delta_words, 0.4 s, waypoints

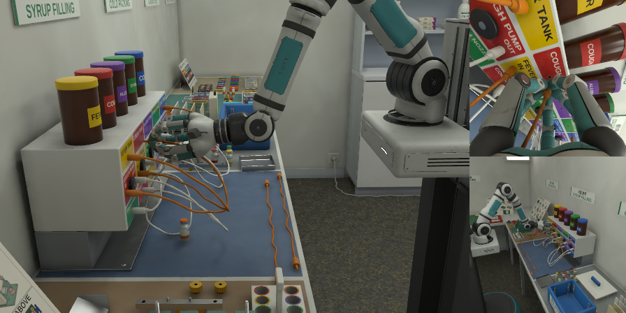R -195 329 1074, -98 15 10, 4 -32 95, 8, tips 0 -13 143, 11 -4 143, 7 9 142, -6 10 143, -12 -4 143. Base. Camera 1375, -1 33 94, 100 2 0

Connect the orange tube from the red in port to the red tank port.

R left 9 ccw 1 close 1t500518488i475508480m485479480r514478480l525508479 B500500500
